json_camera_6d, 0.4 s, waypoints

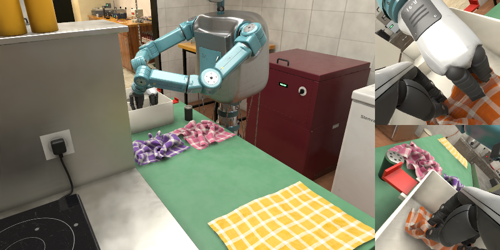R -165 -84 1399, 3 90 43, 44 37 -82, 0, tips 15 35 125, 23 50 125, 5 51 126. L -232 -65 1364, 3 90 43, 62 32 -71, 1, tips 12 -35 125, 20 -49 125, 4 -53 124. Base. Camera 601, -3 -90 -44
{"right": {"position": [-0.165, -0.084, 1.399], "rotation": [0.898, -0.217, 0.382, 0.438, 0.375, -0.817], "gripper": 0.000, "thumb": [0.015, 0.035, 0.125], "index": [0.023, 0.050, 0.125], "middle": [0.005, 0.051, 0.126]}, "left": {"position": [-0.232, -0.065, 1.364], "rotation": [0.781, -0.294, 0.552, 0.624, 0.320, -0.713], "gripper": 0.001, "thumb": [0.012, -0.035, 0.125], "index": [0.020, -0.049, 0.125], "middle": [0.004, -0.053, 0.124]}, "base": [0.000, 0.000, 0.000]}

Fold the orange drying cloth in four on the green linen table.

{"right": {"position": [-0.167, -0.080, 1.407], "rotation": [0.898, -0.217, 0.382, 0.438, 0.375, -0.817], "gripper": 0.000, "thumb": [0.018, 0.059, 0.116], "index": [0.019, 0.035, 0.118], "middle": [0.005, 0.043, 0.122]}, "left": {"position": [-0.234, -0.061, 1.371], "rotation": [0.780, -0.293, 0.553, 0.625, 0.321, -0.712], "gripper": 0.000, "thumb": [0.018, -0.061, 0.115], "index": [0.019, -0.034, 0.118], "middle": [0.005, -0.048, 0.122]}, "base": [0.000, 0.000, 0.000]}
